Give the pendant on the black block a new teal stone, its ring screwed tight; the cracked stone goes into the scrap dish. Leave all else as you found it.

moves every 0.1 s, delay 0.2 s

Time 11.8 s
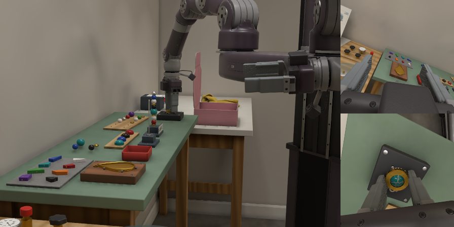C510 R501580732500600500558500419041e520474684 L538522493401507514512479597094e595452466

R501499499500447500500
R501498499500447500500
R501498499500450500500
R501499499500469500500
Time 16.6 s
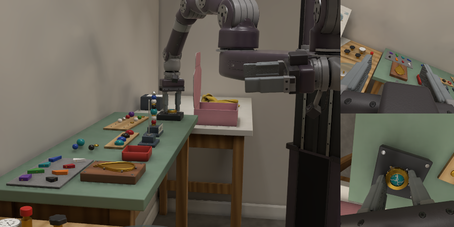C510 R501580732500600500413500450042e520474684 L538522493401507514512479597094e595452466

R501499498500445500500
R501499499500446500500
R500499499500446499500
R501499499500446499500
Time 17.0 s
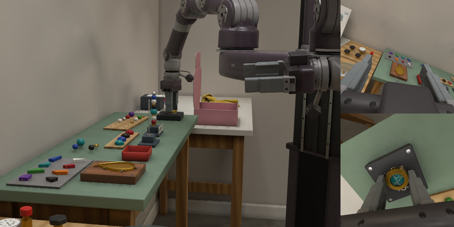C510 R501580731500600500478500402042e520474684 L538522493401507514512479597094e595452466

R501499499500446500500
R501499499499445500500
R501499499500446500500
R501499499500446500500
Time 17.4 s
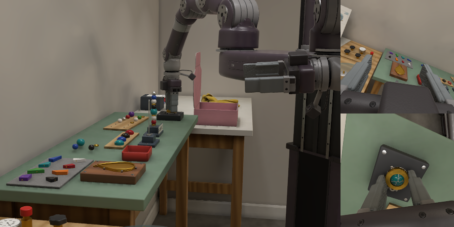C510 R501580731500600500557500418042e520474684 L538522493401507514512479597094e595452466

R500499499500446500500
R500499499500446500500
R500500499500450500500
R500500500500469500500
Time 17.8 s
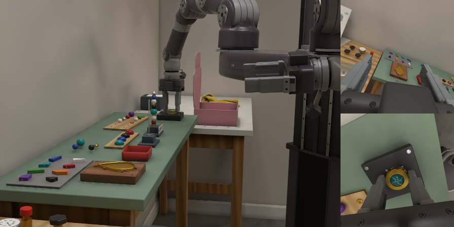C510 R501580731500600500599500485042e520474684 L538522493401507514512479597094e595452466

R500500500500489500500
R500500500500498500500
hold
hold
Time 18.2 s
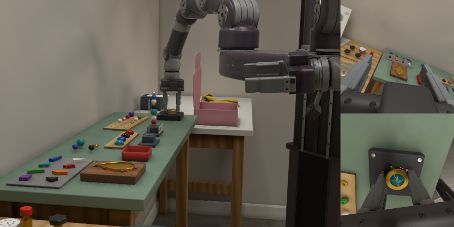C510 R501580731500600500599500513042e520474684 L538522493401507514512479597094e595452466

R500500499500500500510
R500500499500503500500
R500500499500522499500
R500499500500543499500
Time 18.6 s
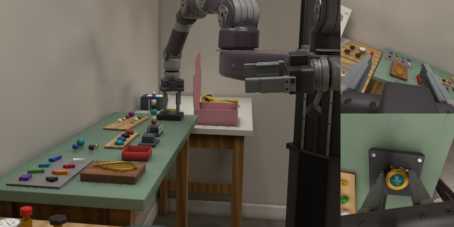C510 R501580731500600500599500511052e520474684 L538522493401507514512479597094e595452466

R501498500501553500500
R501498499501554500500
R500498499500554500500
R500499499500554500500
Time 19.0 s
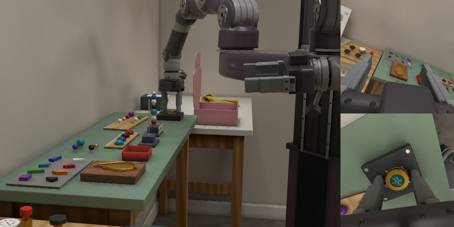C510 R501580731500600500582500443052e520474684 L538522493401507514512479597094e595452466

R500499500501554500500
R500499499501554500500
R501499499500554500500
R501499499500554500500
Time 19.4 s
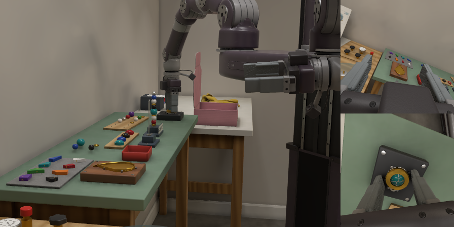C510 R501580731500600500515500401052e520474684 L538522493401507514512479597094e595452466

R500499499500554500500
R500499499500555500500
R501499499500554500500
R501499499501554500500
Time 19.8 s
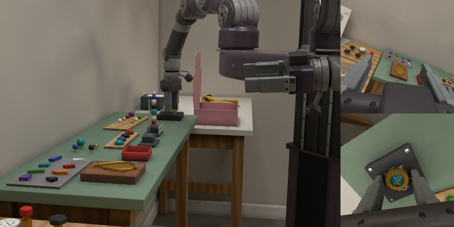C510 R501580731500600500438500421052e520474684 L538522493401507514512479597094e595452466

R500499499501554500500
R500499499500555500500
R500499499500554500500
R500499499501554500500
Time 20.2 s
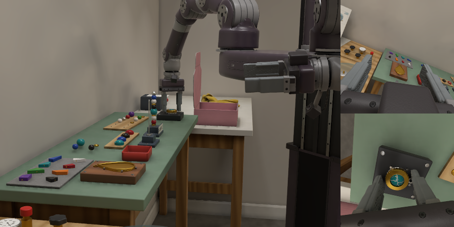C510 R501580731500600500400500491052e520474684 L538522493401507514512479597094e595452466

R500499499501555500500
R501499499500555501500
R501499500500554501500
R500499500501554500500
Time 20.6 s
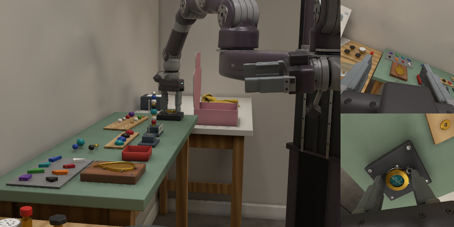C510 R501580731500600500426500567052e520474684 L538522493401507514512479597094e595452466

R500499499501554500500
R500499499500550500460
R501498499500533500460
R501499499500508500460
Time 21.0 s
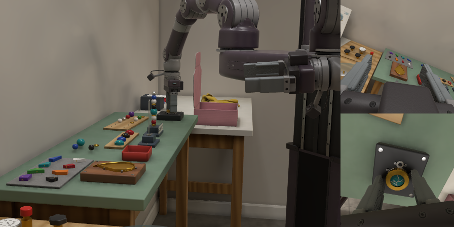C510 R501580731500600500496500600047e520474684 L538522493401507514512479597094e595452466

R500499499500479500490
R500499499500457500490
R500499499500447500490
R501499499500446500500
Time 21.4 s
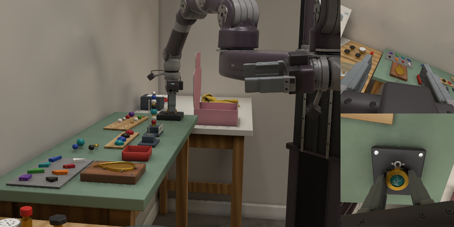C510 R501580731500600500474500597042e520474684 L538522493401507514512479597094e595452466

R500499500500446500500
R500499500500446500500
R501499499500445500500
R501499499500446500500
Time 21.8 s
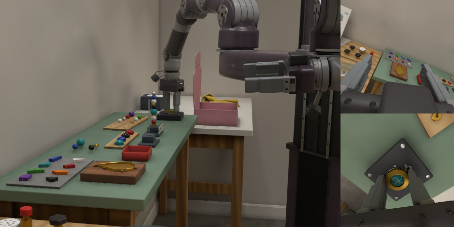C510 R501580731500600500412500547042e520474684 L538522493401507514512479597094e595452466

R501499499499446500500
R501499499499445499500
R501499499500446500500
R500499499500446500500
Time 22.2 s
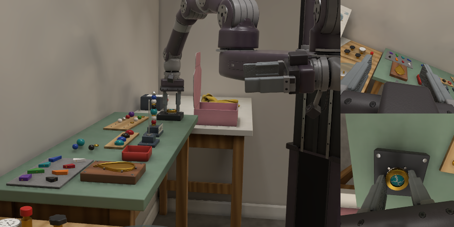C510 R501580731500600500405500468042e521475684 L538522493401507514512479597094e595452466

R500499499500446500500
R500499499500446500500
R500499499500446500500
R500499499500445500500
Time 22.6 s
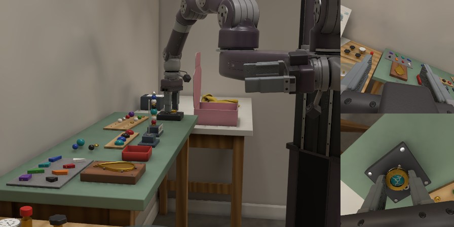C510 R501580732500600500458499409042e521475684 L538522493401507514512479597094e595452466

R500499498500445500500
R501499498500446500500
R501499499500446500500
R500499499500446500500
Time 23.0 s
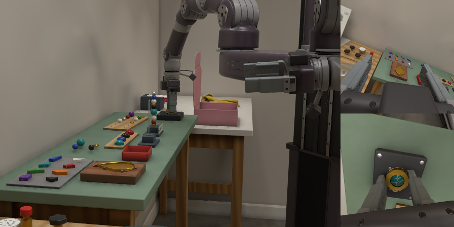C510 R501580731500600500538500407042e521475684 L538522493401507514512479597094e595452466

R500499499500446500500
R500499499500446500500
R500499499500446500500
R500499499500450500500
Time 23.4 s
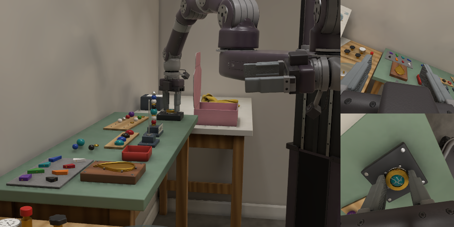C510 R501580731500600500594500465042e520475684 L538522493401507514512479597094e595452466

R501499499500469500500
R501499499500488500500
hold
hold
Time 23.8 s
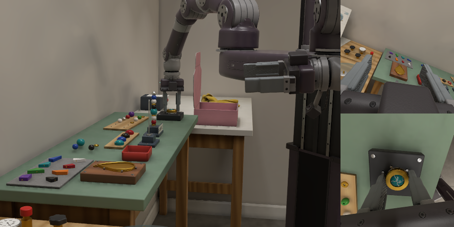C510 R501580731500600500599500513042e521474684 L538522493401507514512479597094e595452466

R500499499500500500510
R500499499500503500500
R500499499500522500500
R500499499500543500500
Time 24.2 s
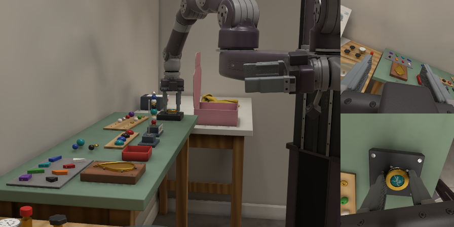C510 R501580731500600500599500511052e521475684 L538522493401507514512479597094e595452466

R501499499500553500500
R501499499500554500500
R500498499500555500500
R500498499500554499500
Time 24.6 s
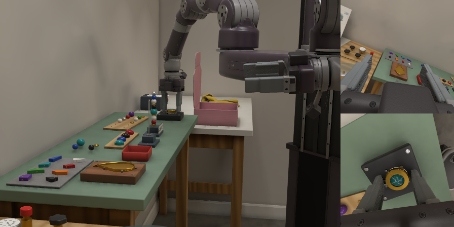C510 R502580731500600500582500443052e521475684 L538522493401507514512479597094e595452466

R500499500500555499500
R500500500501554500500
R501499499501554500500
R501499499500554500500
